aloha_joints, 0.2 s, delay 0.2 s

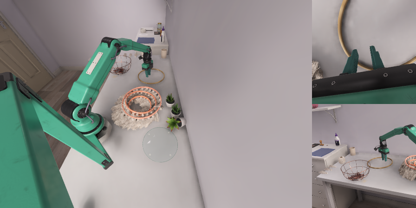R joints -16 54 61 65 90, 589 173 57, 0 0 -100, 96 28 0, 30. Camera 36 -465 585, 48 47 -74, 70 -72 0
[-0.287, 0.948, 1.061, 1.132, 1.569, 0.27]

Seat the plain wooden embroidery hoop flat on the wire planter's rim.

[-0.292, 0.889, 1.189, 1.062, 1.574, 0.27]
